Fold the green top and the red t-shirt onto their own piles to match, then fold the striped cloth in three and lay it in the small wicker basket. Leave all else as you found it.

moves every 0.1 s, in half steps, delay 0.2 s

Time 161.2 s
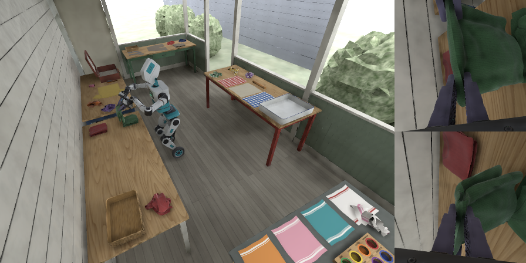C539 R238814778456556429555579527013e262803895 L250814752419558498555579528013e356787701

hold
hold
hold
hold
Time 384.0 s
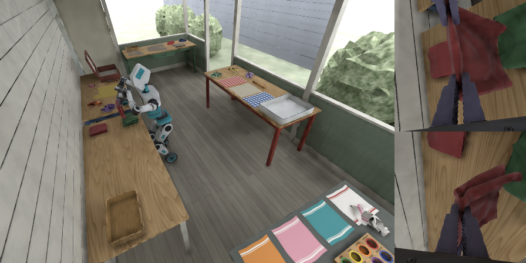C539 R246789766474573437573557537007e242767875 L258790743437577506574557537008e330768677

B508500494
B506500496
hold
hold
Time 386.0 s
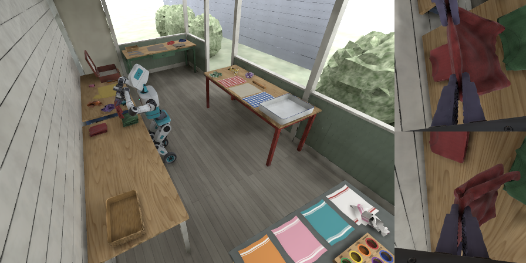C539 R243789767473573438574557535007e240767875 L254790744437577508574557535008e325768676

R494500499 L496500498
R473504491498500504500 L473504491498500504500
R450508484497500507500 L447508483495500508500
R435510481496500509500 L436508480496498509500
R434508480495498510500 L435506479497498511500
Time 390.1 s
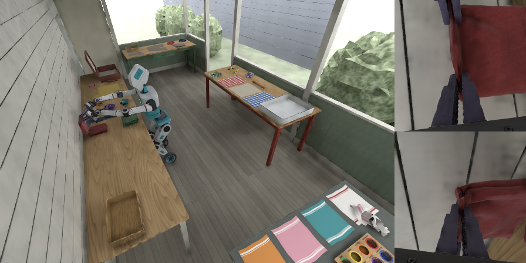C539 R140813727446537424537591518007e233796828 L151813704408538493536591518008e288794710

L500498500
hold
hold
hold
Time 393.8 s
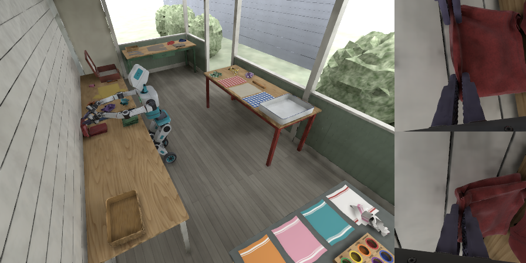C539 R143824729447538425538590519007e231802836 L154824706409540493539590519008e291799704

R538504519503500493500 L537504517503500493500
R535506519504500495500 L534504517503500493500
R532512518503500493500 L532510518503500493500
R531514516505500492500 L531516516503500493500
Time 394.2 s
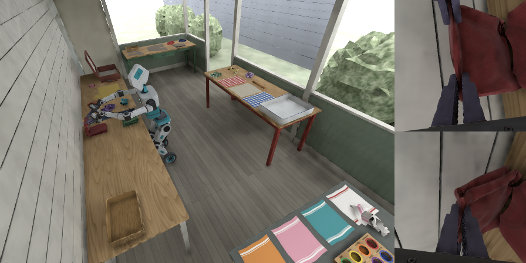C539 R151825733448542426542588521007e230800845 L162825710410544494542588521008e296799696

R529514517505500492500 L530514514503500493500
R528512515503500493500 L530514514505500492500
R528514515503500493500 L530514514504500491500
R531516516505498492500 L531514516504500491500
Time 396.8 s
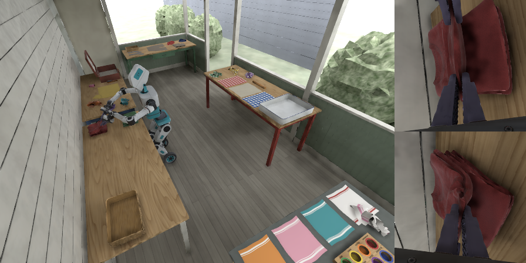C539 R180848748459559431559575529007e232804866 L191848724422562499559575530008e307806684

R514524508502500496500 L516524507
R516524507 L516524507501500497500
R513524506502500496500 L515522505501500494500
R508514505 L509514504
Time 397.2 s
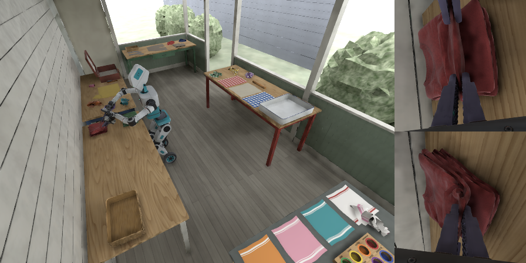C539 R184854750461562432562573530007e233806867 L195854726423564501561573531008e309809683

hold
L502504499500500500500
hold
L500502500
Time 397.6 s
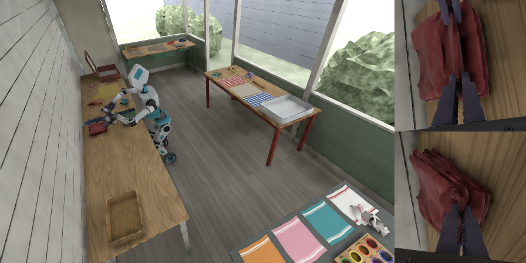C539 R185856750461562432562572531007e233807868 L196856726424565501562572531008e309810683

R503502501 L501502502
R507500503 L507500503
R510500505 L512500504
R508498505 L509498504
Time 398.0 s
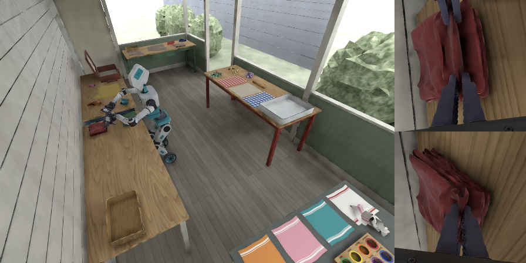C539 R185857750461562432562572531007e233807868 L196857726424565501562572531008e309810683

R502496503500500500506 L503498501502500499505
R500496500 L500496500
R500496500502500499513 L500494500499500498512
R500494500 L500494500
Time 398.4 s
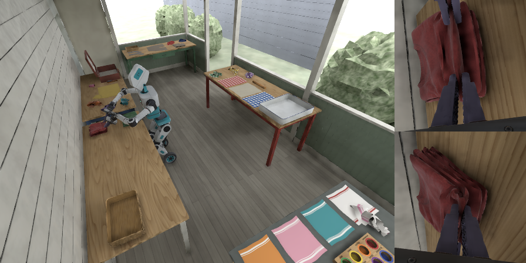C539 R187856751461562432562572530007e234807869 L198856727424565501562572531008e310810682

R500494500500500500516 L500496500500500500512
R500494500 L500494500
R499494503 L502494499
R501494516501500497500 L512494493501500497500
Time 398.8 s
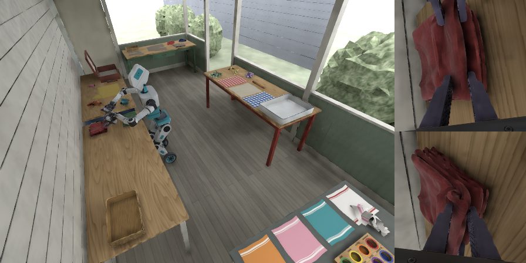C539 R187855751461563432562572531026e233806869 L198855727424565501562572530026e310809682

R502494529501500494503 L524494485501500494500
R501494537503500493500 L531494481503500493500
R501494539504500495500 L531494478504500495504
R502496538504500495500 L530494479504500495500
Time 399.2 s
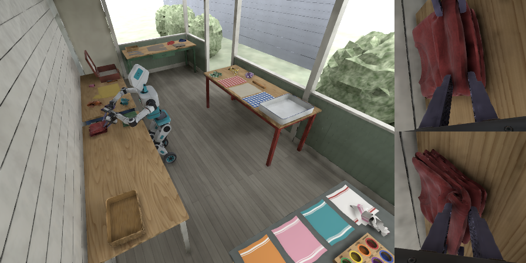C539 R187854755463564433564570531029e235805873 L202854725426567501564570531026e313808679

R501494537503500493500 L529492482503500493500
R503480528503500493500 L525480487503500493500
R505466520503500493500 L521468492503500493500
R509462515503500493500e502472511 L518462498503500493500e506466491
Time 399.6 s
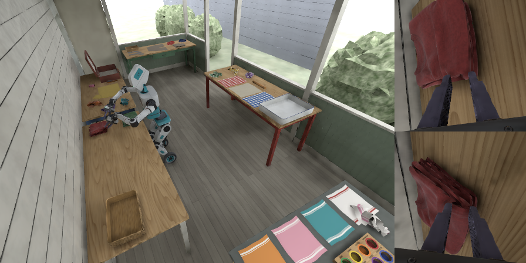C539 R187852764466567434567567533029e236802879 L208852721429570503567567533030e318806675

R508462516505500492500 L517462497504500491500e505466492
R508462516505500492500 L518462496504500491500
R508460516503498493500 L518460496505500492500
R508460516503498493500 L517460497503500493500
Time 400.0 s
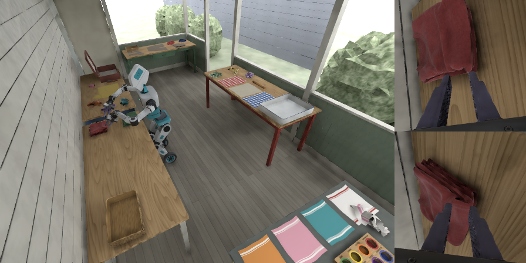C539 R189845767468570436570563534029e237798880 L212845720432573505570563535030e319800674

R508464516505500492500 L517464497503500493500
R504478510 L510478496
L503494498501500497500
R500500500
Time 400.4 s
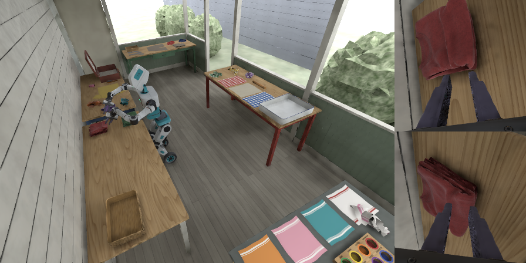C539 R191836770473573438573558536029e237795882 L215836719436576507573558536030e320796673

hold
hold
L500500500
R497500499
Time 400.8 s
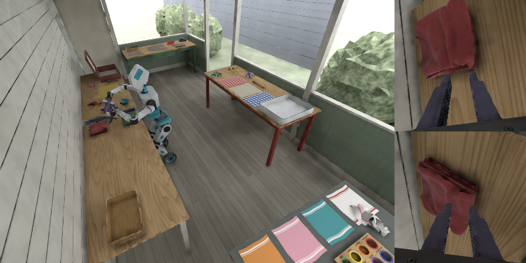C539 R191836771473574438573558537029e237794882 L216836719437577507574557536030e320795673

L500502500
hold
hold
hold
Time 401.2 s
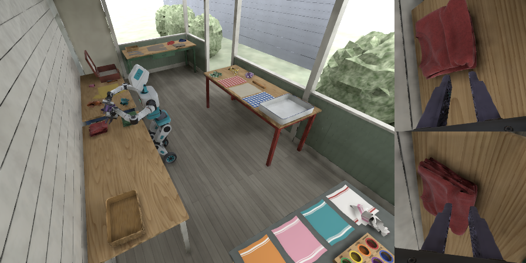C539 R191835771473574438573558537029e237794882 L216836719437577507574557536030e320795673

R504490507511494503505 L510488496507490496503
R510478513525490506508 L519476493514482492506
R514472515530488507500 L524468493515480491500
R514474515530486507511 L524470493514478489510
R512474516529486508500 L521472492514478489500
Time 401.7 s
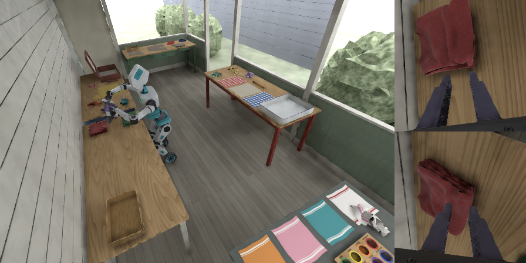C539 R191833772474578444570556544029e236792879 L218833718438579507572553544030e321794673

R512472516530488510515 L522472494515478491503
R512472516531488509500 L524472493515478491500
R511472514530488507512 L524470493517480490503
R511472514529486508500 L523470491516480488500
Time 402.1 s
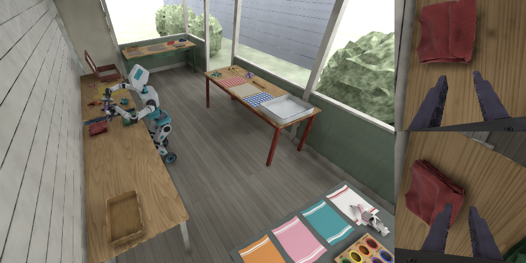C539 R194827776473587459562548562035e235785873 L223827716443582506567542561043e322791673

R511472514529486508504 L524470493514478489504
R512470516530488507500 L522470494515478491500
R510470517530488507503 L522472494515478491503
R509470515529488508500 L524472493515480491500
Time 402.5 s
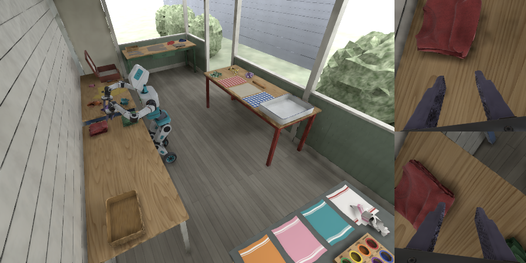C539 R197821779471593477552536577051e234777865 L228820715449586507559529575050e322788672

R509470515529488508503 L524470493514480489503
R511470514530486510500 L521470492514478489500
R509470515531486509504e512462467 L520470495515478491504
R509468515530488507500e516456469 L523472495515478491500
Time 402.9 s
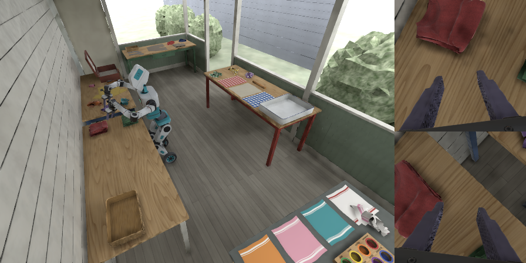C539 R199814782467594495543520588057e235770857 L233814713454588510548515587056e323785672

R511466514527488509505e520452476 L524470493514478492505
R510460513516482514500e524454504 L521462492510476501500
R511456510505474516506e526458531 L520456490503474512506e531480490
R512452509499470517500e523470545 L521450492499472517500
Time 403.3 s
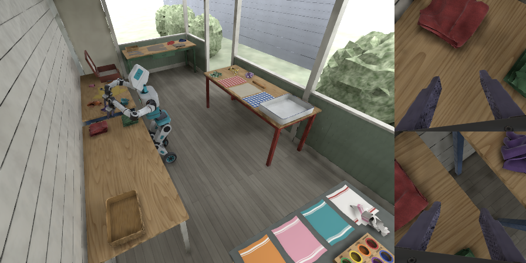C539 R201807786460591512533502594066e238761851 L238807712459590512533502594065e325781672

R511452507497470518506 L520450490497472518506
R510452505499472517500 L519452488499472517500
R510452505499472517505 L519452488499472517506
R511450507499472517500 L522452489500470519500
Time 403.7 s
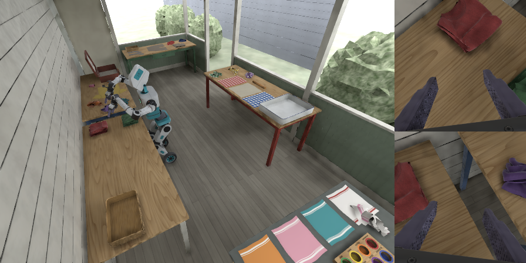C539 R204796788445584502509504599078e244754861 L243796709445584502510504599077e333776670

R512450509499472517506 L523452491499470517505
R513450506499472517500 L522452489499472517500
R512452504497472518506 L520450487497472518506
R513452506498470520500 L522452486497472518500
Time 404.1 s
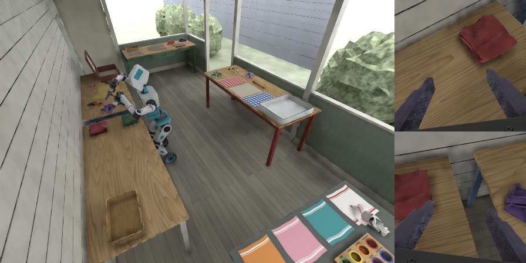C539 R207785789436576488487505599089e246754871 L247785707436576488487504599088e337772670

R513452506500470519505 L523452491499472517506e510470508
R515450505499472517500 L523450491499470517500
R515454505498474515500 L522454489499472517500
R509472504499484510500 L514472492499484510500
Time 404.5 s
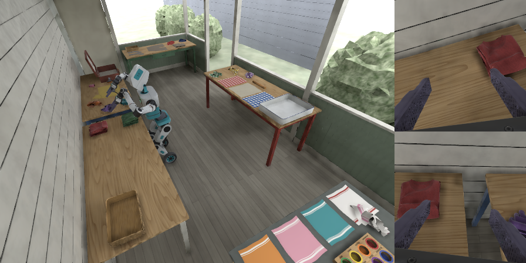C539 R209776790430567474467502594100e249755878 L252776705430567475468503595100e339768671

hold
hold
hold
L499500503500500500500
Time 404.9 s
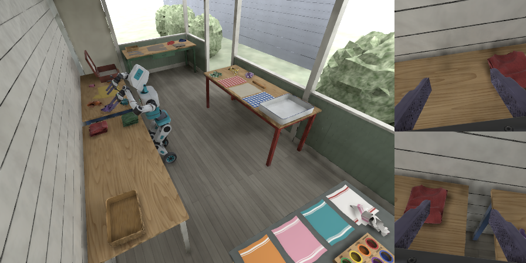C539 R212769791429561465456500590100e250757883 L255769703429561465456500590100e339764672

R500500500
B497500500
B487500500
B473500501
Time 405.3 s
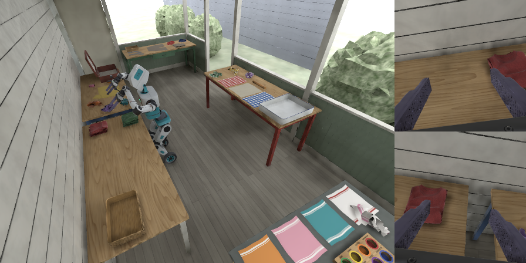C539 R211769791429561465456500590100e250757883 L255769703429561465456500590100e339764672

B460500501
B449500502
B442500502
B439500502
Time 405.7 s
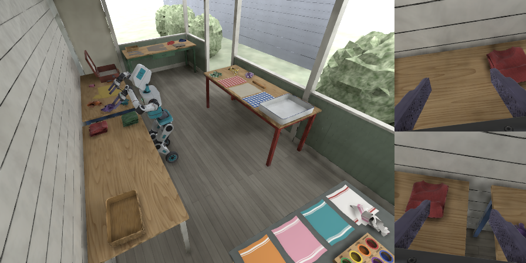C539 R220770795429562465456500590100e259757887 L264770707429562465455500589100e348764677

B440500501
B444500501
B452500501
B462500501
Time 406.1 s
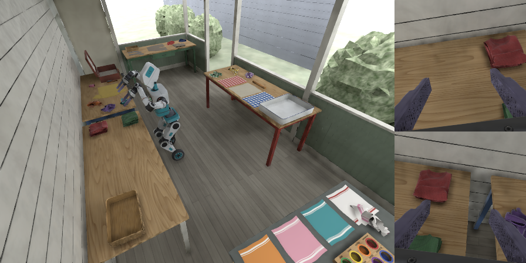C539 R244769806429561465455500589100e282757898 L288769718429561464455500589100e372764688

B475500501
B489500501
B498500498
B500500492
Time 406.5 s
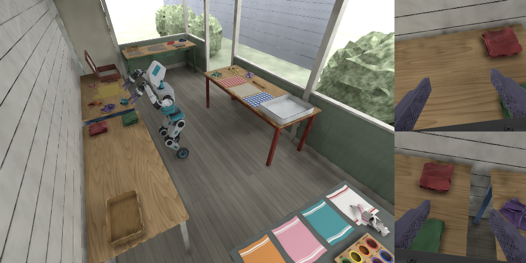C539 R260769813429561464455500589100e297757906 L304769726429561464455500589100e388764696

B498500486
B496500479
B495500473
R499500503 B495500467
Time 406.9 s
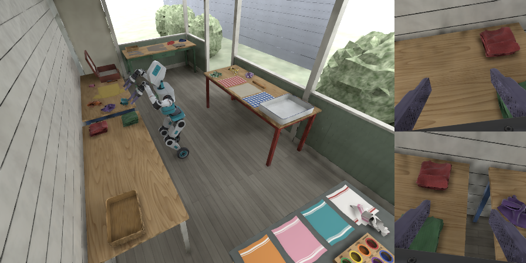C539 R260769817429561467458500591100e302757910 L302769729429561466457500590100e385764696

L498500501 B494500461
B492500455
B491500450
B491501445
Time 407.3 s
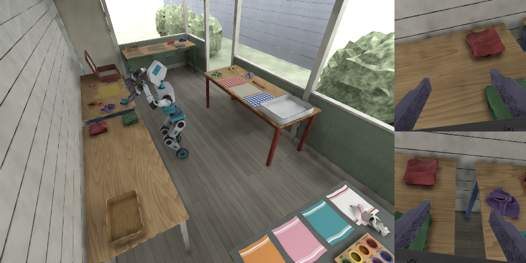C539 R262769830426562473466500594100e311757918 L295769738426561473466500594100e376764698

B491501441
B490501436
L501500502 B489500432
R501500502 B489500428
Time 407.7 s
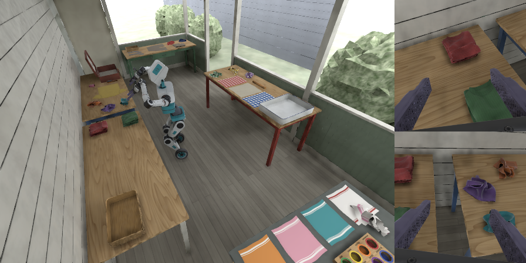C539 R270769856422561487484500599100e338757935 L285769760422561487484500599100e354764707

R501500502 B488501425
L498500501 B487501422
B487501420
B487501418
